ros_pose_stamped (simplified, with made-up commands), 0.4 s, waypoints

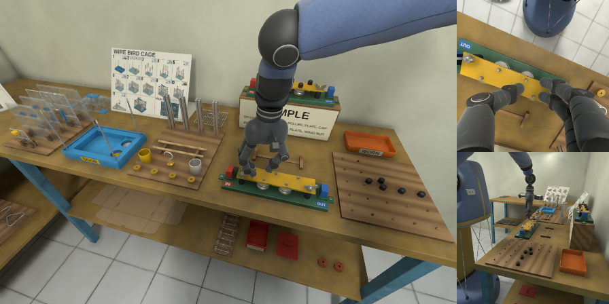R 568 93 99, -1 1 -100, -40 91 1, 28, tips 0 -28 176, 15 23 178, -15 22 178. Camera 134 28 545, 70 27 -67, 36 -93 0
pose: {position: {x: 0.5680, y: 0.0926, z: 0.0988}, orientation: {x: 0.206, y: -0.978, z: -0.006, w: 0.002}}
gripper: {position: 0.0279}
thumb: {thumb_x: 0.0000, thumb_y: -0.0280, thumb_z: 0.1764}
index: {index_x: 0.0152, index_y: 0.0227, index_z: 0.1780}
middle: {middle_x: -0.0152, middle_y: 0.0220, middle_z: 0.1780}

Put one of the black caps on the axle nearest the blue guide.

pose: {position: {x: 0.6038, y: -0.0133, z: 0.0996}, orientation: {x: 0.187, y: -0.982, z: -0.002, w: 0.001}}
gripper: {position: 0.0062}
thumb: {thumb_x: 0.0000, thumb_y: -0.0113, thumb_z: 0.1713}
index: {index_x: 0.0152, index_y: 0.0113, index_z: 0.1741}
middle: {middle_x: -0.0152, middle_y: 0.0112, middle_z: 0.1741}
